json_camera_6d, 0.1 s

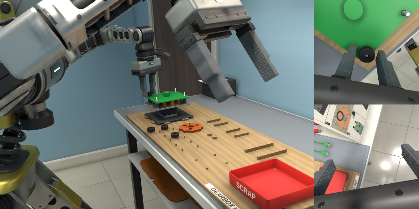R 115 -32 410, 47 87 -15, -68 25 -69, 110. L -31 -46 1188, 8 96 27, -66 26 -71, 34. Base. Camera 378, -8 -96 -27
{"right": {"position": [0.115, -0.032, 0.410], "rotation": [0.561, -0.427, -0.709, -0.680, 0.251, -0.689], "gripper": 0.110}, "left": {"position": [-0.031, -0.046, 1.188], "rotation": [0.748, 0.118, -0.653, -0.658, 0.257, -0.708], "gripper": 0.034}, "base": [0.000, 0.000, 0.000]}

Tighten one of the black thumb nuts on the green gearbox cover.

{"right": {"position": [0.115, -0.032, 0.410], "rotation": [0.563, -0.426, -0.708, -0.679, 0.251, -0.690], "gripper": 0.110}, "left": {"position": [-0.031, -0.046, 1.188], "rotation": [0.975, -0.023, -0.219, -0.204, 0.282, -0.937], "gripper": 0.034}, "base": [0.000, 0.000, 0.000]}
